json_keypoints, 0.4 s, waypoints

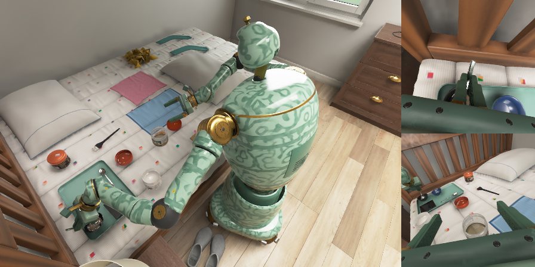R 502 213 211, 35 88 -32, 93 -37 0, 110. L 315 794 87, 2 65 -76, 100 -2 0, 7. Base. Camera -158 587 923, 48 -44 -76, -65 -76 2
{"right": {"points": [459.6, 107.1, 249.0, 441.8, 237.0, 211.3, 562.2, 188.4, 210.9]}, "left": {"points": [312.8, 715.8, 178.1, 328.2, 793.9, 87.3, 301.4, 794.5, 87.3]}, "base": [0.0, 0.0, 0.000]}

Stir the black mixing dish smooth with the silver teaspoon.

{"right": {"points": [458.1, 108.2, 249.1, 441.7, 238.3, 211.7, 561.6, 188.7, 211.6]}, "left": {"points": [319.4, 713.1, 172.5, 292.6, 801.5, 95.2, 274.2, 793.7, 95.4]}, "base": [0.0, 0.3, -0.001]}
